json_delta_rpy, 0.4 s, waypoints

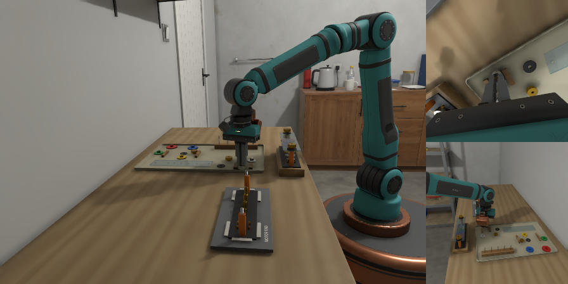R 683 166 831, 0 0 -100, 82 -57 0, 6. Camera 871 1058 1160, -10 -96 -27, -99 12 -5

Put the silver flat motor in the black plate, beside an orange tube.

{"arm": {"position": {"x": 0.5, "y": 2.6, "z": 60.0}, "rotation": {"roll": 0.0, "pitch": -0.1, "yaw": 0.0}, "grip": 0.00}}
